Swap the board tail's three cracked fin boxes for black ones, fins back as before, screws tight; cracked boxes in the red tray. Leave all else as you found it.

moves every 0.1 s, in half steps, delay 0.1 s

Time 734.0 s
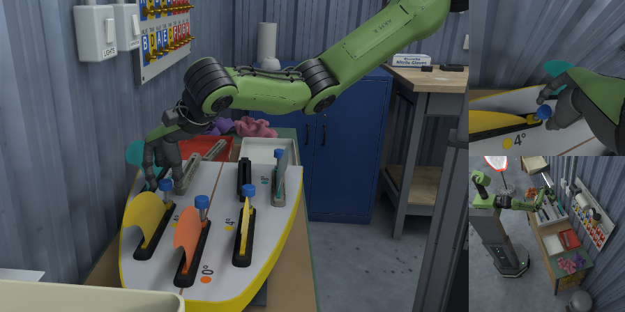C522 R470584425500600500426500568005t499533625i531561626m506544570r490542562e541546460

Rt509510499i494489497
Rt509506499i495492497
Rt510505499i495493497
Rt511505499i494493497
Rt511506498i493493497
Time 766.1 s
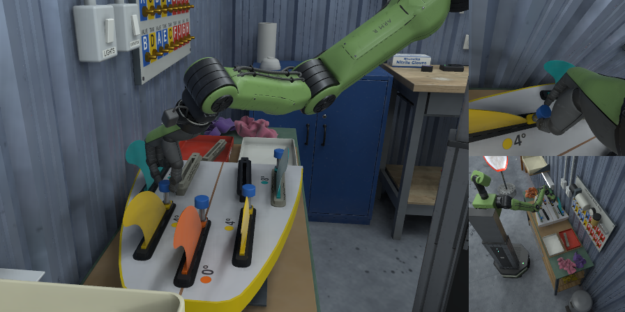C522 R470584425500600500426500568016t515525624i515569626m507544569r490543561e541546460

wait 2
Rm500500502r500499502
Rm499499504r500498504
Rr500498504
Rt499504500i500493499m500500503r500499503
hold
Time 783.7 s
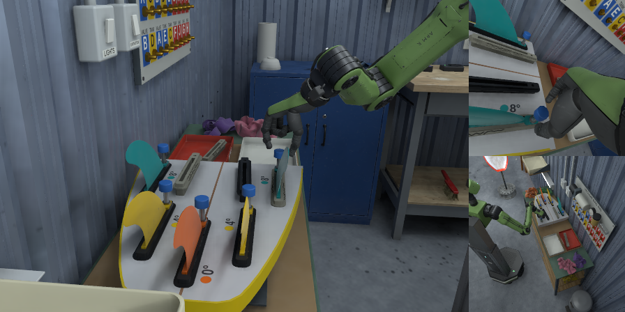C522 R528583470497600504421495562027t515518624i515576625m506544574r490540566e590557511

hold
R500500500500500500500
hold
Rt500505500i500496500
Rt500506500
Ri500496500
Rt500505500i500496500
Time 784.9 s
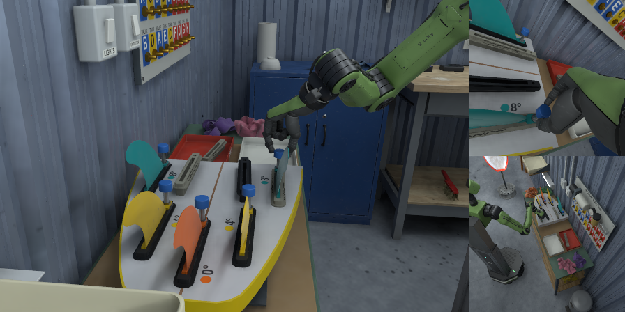C522 R528584470498600503423496564013t515527625i515568625m506543574r490540566e590558511

Rt500499500i500496500
Rt500503499i500498499
Rt501508498i501494498m500500498r500500499
Rt500506499i500496499m500500497r500500497
Rm500500497
Rm500500497r500500497
Rm500500497r500500497
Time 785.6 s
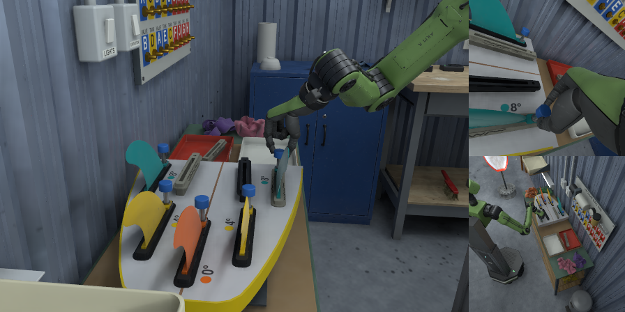C522 R528584470498600503423496564011t515529624i515565625m506544572r490540563e590558511

Rm500500497
Rt501506499i501495499m500500497r500501498
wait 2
Rr500501499
Rt500506498m500500499
hold
Ri500494498r500500499
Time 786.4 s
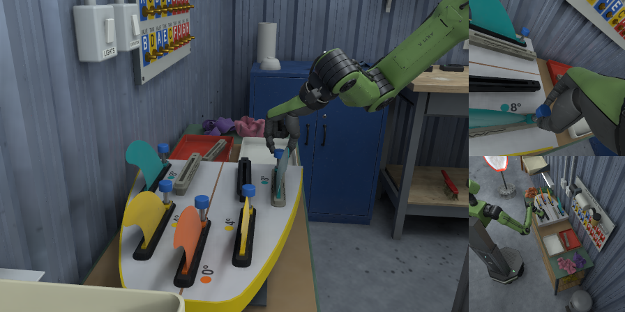C522 R528584470498600503423496564011t515529624i515565625m506544566r490542558e590558511

hold
Rt501507499m500501499
Ri501494499
hold
Rm500500499r500500499
Rt501508498i501492498m500500501r500500501
Rt500499500i500501500m500500502r500500502
Rt500495500i500505500m500500503r500499503
Rm500500503
Rm500500503r500500502
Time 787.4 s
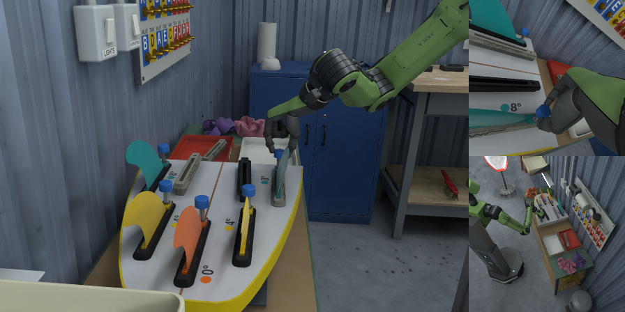C522 R528584470498600503423496564015t515526625i515568625m506545567r490541560e590558510

Rr500500502
Rm500500502
Rt500503500i500497500r500500502
Rt501508499i501492499
Rt501512498i501488498m500500501
Rt498512498i501488498
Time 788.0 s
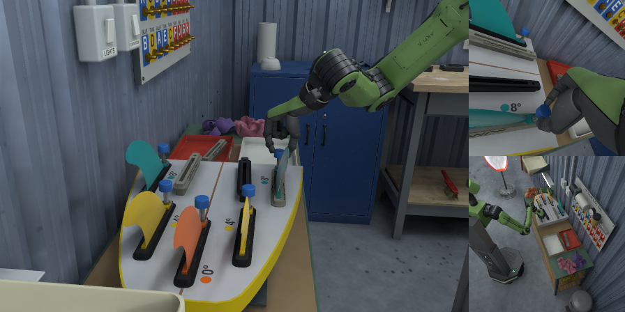C522 R528584470498600503423496564012t515528624i516566625m507544570r490541563e590558511

Ri502490498
Rt497511497i503490497
Rt497511498i504489497m500500501r500500501
Rt496512498i504489497
Rt496513498i504488497
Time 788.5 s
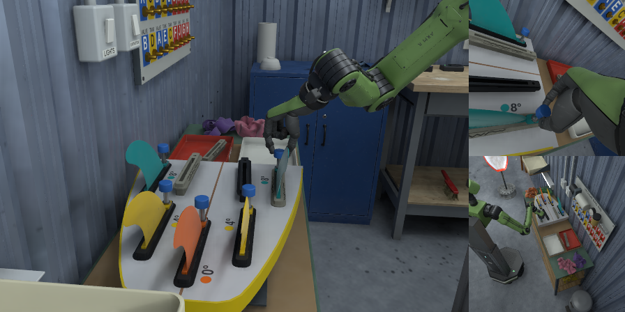C522 R528584470498600503423496564009t511530625i520564625m507544572r490541564e590558510

Rt497514498i504487497
Rt498514498
Rt500513498i500487497
Rt496503500i502497500
Rt496500500i504500500
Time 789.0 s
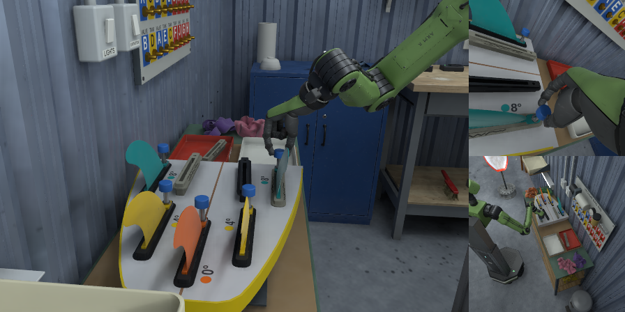C522 R528584469498600503423496564003t503535625i527560626m507544572r490541564e590558510

Rt495498499i504502499
Rt498497499i502503499
Rt504493500i496506500
Rt511492500i489507500
Rt514493500i486506500
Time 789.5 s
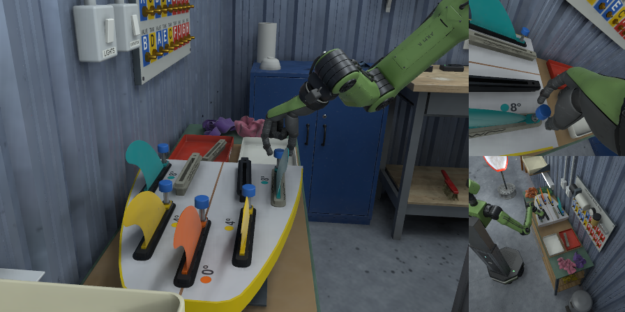C522 R528584470498600503423496564010t501530625i528565625m507544572r490541564e590558511

Rt511497500i489502500
Rt506503499i495496499
Rt503510498i499490498
Rt502513498i501487498
Rt499511498i502489498
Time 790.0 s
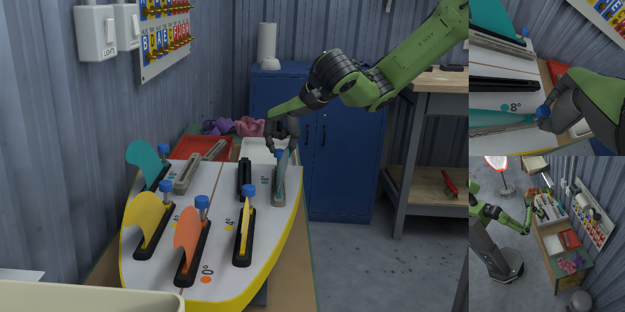C522 R528584470498600503423496564011t514529624i515565624m507544572r490541564e590558511

Rt498510498
Rt497511498i503490497
Rt497511498i504489497
Rt497512498i505489497
Rt497513498i504488497
